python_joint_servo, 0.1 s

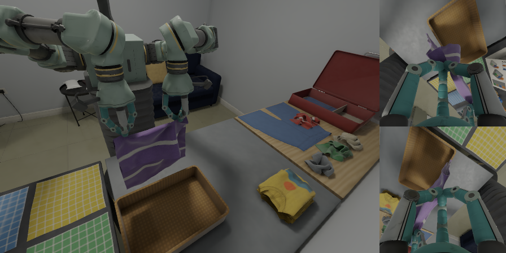R joints 117 19 -105 79 -103 103 26, 573 -90 1187, 13 0 -99, -99 1 -13, 0, tips 0 -9 143, 5 5 142, -3 0 140. L joints 111 19 -95 78 -114 113 21, 574 88 1186, 13 0 -99, 99 -1 13, 0, tips 0 10 143, 5 -2 141, -7 -3 142. Torso joints 432. Base. Camera 959 -130 1492, -65 45 -61, 52 85 8
right.servo_j([2.048, 0.328, -1.836, 1.380, -1.789, 1.802, 0.446])
right.gripper.move(0.000)
right.move_thumb(0.000, -0.009, 0.143)
right.move_index(0.005, 0.005, 0.142)
right.move_middle(-0.003, 0.000, 0.140)
left.servo_j([1.944, 0.338, -1.657, 1.369, -1.995, 1.970, 0.370])
left.gripper.move(0.000)
left.move_thumb(0.000, 0.010, 0.143)
left.move_index(0.005, -0.002, 0.141)
left.move_middle(-0.007, -0.003, 0.142)
torso.move(0.432)
base.move(0.000, 0.000, 0.000)

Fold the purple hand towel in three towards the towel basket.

right.servo_j([2.024, 0.300, -1.843, 1.298, -1.838, 1.734, 0.431])
right.gripper.move(0.022)
right.move_thumb(0.000, 0.013, 0.128)
right.move_index(-0.019, -0.011, 0.119)
right.move_middle(0.020, -0.011, 0.121)
left.servo_j([1.927, 0.319, -1.663, 1.292, -2.042, 1.894, 0.350])
left.gripper.move(0.021)
left.move_thumb(0.000, -0.011, 0.129)
left.move_index(-0.019, 0.011, 0.121)
left.move_middle(0.019, 0.010, 0.120)
